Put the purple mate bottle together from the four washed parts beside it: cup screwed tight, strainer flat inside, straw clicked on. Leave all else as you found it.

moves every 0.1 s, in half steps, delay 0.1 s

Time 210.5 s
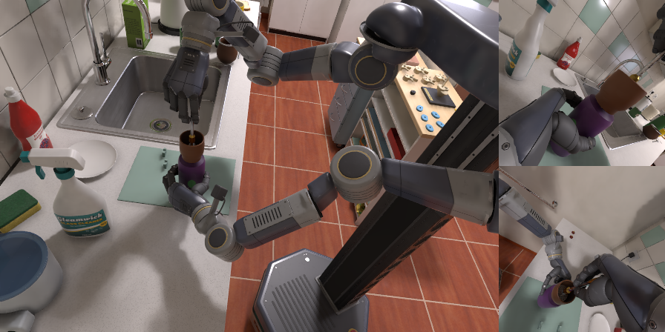C547 R489610384500600501478500402000t515539624i524551625m506552625r490540565l479539559e533611447 L488656383508525597600500492060t515492624i525417625m507417625r490457556l478458551e574606349

Rr500501498e499490506
Rt500503499m500498499r500501498
hold
hold
Rl500501500
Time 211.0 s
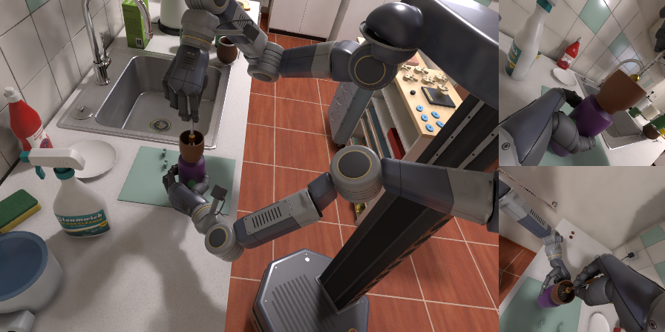C547 R489609384500600500478500402000t516539624i524551625m506551625r490541562l478539556e533609449 L488656383508525597600500492060t515492624i525417625m506417625r490457556l478458551e574606349

Rt500498500i500503501m500504500r500500501
Rt499490500i500512501m500513500r500500502l500500502
Rt499484500i501518501m500518500r500499503l501499503
R504498499t500486500i500517499m500515500r500499503
hold
